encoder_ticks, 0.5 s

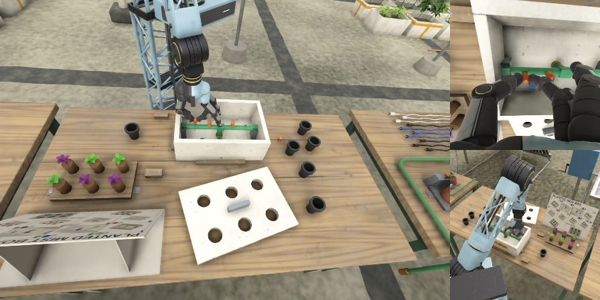R joints 62 39 22 122 -26 25 -65, 457 -355 124, 1 6 -100, 72 69 5, 8, tips 0 -16 175, 30 94 177, 0 16 177, -30 95 177. Torso joints 581. Camera 859 -771 716, -30 51 -81, 77 63 12
2752,2493,2300,3435,1756,2338,1313,8,0,-16,175,30,94,177,0,16,177,-30,95,177,581

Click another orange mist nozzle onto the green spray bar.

2737,2518,2281,3429,1744,2316,1322,0,0,14,159,30,94,177,0,-30,148,-30,94,177,581
